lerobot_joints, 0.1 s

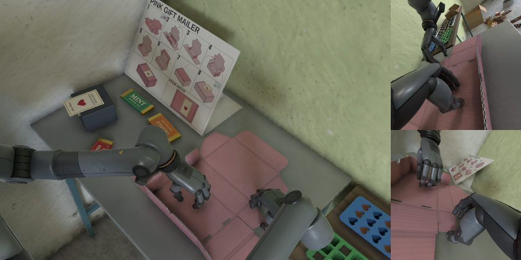R joints 38 36 -22 62 92 -70 -60, 644 -208 27, -4 28 -96, 42 87 23, 42, tips 17 17 124, 26 76 125, 6 76 125, -15 76 121. L joints 26 15 -41 97 34 -70 -9, 532 -43 27, -1 3 -100, -50 87 3, 29, tips 17 -24 124, 26 -69 125, 6 -70 125, -15 -70 121. Torso joints 667. Base. Camera 138 -507 1024, 44 49 -75, 74 -68 0
{"right_j1.pos": 38.0, "right_j2.pos": 35.9, "right_j3.pos": -22.0, "right_j4.pos": 62.2, "right_j5.pos": 92.4, "right_j6.pos": -70.2, "right_j7.pos": -60.0, "right_grip.pos": 44, "right_thumb_x.pos": 16.5, "right_thumb_y.pos": 17.4, "right_thumb_z.pos": 123.5, "right_index_x.pos": 26.2, "right_index_y.pos": 76.2, "right_index_z.pos": 124.6, "right_middle_x.pos": 5.6, "right_middle_y.pos": 76.0, "right_middle_z.pos": 124.7, "right_ring_x.pos": -15.2, "right_ring_y.pos": 76.3, "right_ring_z.pos": 121.2, "left_j1.pos": 26.1, "left_j2.pos": 14.7, "left_j3.pos": -40.7, "left_j4.pos": 97.4, "left_j5.pos": 34.4, "left_j6.pos": -70.1, "left_j7.pos": -9.1, "left_grip.pos": 30, "left_thumb_x.pos": 17.2, "left_thumb_y.pos": -24.0, "left_thumb_z.pos": 123.6, "left_index_x.pos": 25.6, "left_index_y.pos": -69.5, "left_index_z.pos": 124.6, "left_middle_x.pos": 5.6, "left_middle_y.pos": -69.9, "left_middle_z.pos": 124.8, "left_ring_x.pos": -14.6, "left_ring_y.pos": -70.0, "left_ring_z.pos": 121.1, "t1.pos": 667.5, "forward.pos": 0.0, "left.pos": 0.0, "turn_left.pos": 0.0}

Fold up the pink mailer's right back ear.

{"right_j1.pos": 38.0, "right_j2.pos": 35.8, "right_j3.pos": -22.0, "right_j4.pos": 62.2, "right_j5.pos": 92.4, "right_j6.pos": -70.2, "right_j7.pos": -60.0, "right_grip.pos": 43, "right_thumb_x.pos": 16.3, "right_thumb_y.pos": 17.0, "right_thumb_z.pos": 123.2, "right_index_x.pos": 25.9, "right_index_y.pos": 76.0, "right_index_z.pos": 124.5, "right_middle_x.pos": 5.6, "right_middle_y.pos": 75.9, "right_middle_z.pos": 124.6, "right_ring_x.pos": -15.7, "right_ring_y.pos": 76.3, "right_ring_z.pos": 121.2, "left_j1.pos": 26.0, "left_j2.pos": 14.7, "left_j3.pos": -40.9, "left_j4.pos": 97.0, "left_j5.pos": 34.4, "left_j6.pos": -69.6, "left_j7.pos": -9.3, "left_grip.pos": 31, "left_thumb_x.pos": 17.0, "left_thumb_y.pos": -24.1, "left_thumb_z.pos": 123.0, "left_index_x.pos": 25.6, "left_index_y.pos": -70.2, "left_index_z.pos": 124.3, "left_middle_x.pos": 5.6, "left_middle_y.pos": -69.8, "left_middle_z.pos": 125.2, "left_ring_x.pos": -14.9, "left_ring_y.pos": -69.9, "left_ring_z.pos": 121.1, "t1.pos": 667.4, "forward.pos": 0.0, "left.pos": 0.0, "turn_left.pos": 0.0}
